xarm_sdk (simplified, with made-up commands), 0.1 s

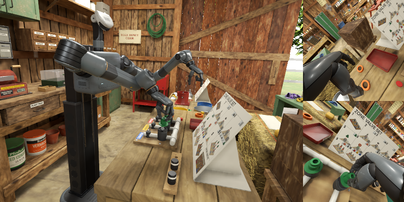R 536 -111 135, 1 0 -100, 100 5 1, 17, tips 17 28 124, 25 61 124, 6 62 126, -14 43 57. L 609 356 255, -1 0 -100, -99 17 1, 48, tips 17 -2 123, 28 -90 125, 6 -44 75, -13 -40 67. Base. Camera 784 -913 431, -36 90 -25, 92 38 4
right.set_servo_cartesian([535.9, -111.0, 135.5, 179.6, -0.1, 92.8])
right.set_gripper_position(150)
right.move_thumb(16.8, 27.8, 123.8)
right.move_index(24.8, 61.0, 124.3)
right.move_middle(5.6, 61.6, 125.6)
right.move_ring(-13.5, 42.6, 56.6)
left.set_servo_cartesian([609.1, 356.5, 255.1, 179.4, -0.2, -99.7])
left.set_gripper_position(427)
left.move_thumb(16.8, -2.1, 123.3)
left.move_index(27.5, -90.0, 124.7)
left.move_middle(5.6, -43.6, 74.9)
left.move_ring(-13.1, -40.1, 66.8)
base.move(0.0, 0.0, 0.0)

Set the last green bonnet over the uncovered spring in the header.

right.set_servo_cartesian([535.5, -111.7, 135.4, 179.3, 0.3, 92.8])
right.set_gripper_position(21)
right.move_thumb(18.0, 41.2, 120.6)
right.move_index(24.8, 55.6, 122.7)
right.move_middle(5.6, 52.7, 121.9)
right.move_ring(-13.4, 42.6, 56.5)
left.set_servo_cartesian([609.2, 356.2, 255.2, 179.3, -0.1, -99.7])
left.set_gripper_position(432)
left.move_thumb(17.0, -2.4, 123.2)
left.move_index(27.2, -90.2, 124.7)
left.move_middle(5.6, -43.7, 75.0)
left.move_ring(-13.2, -40.1, 66.9)
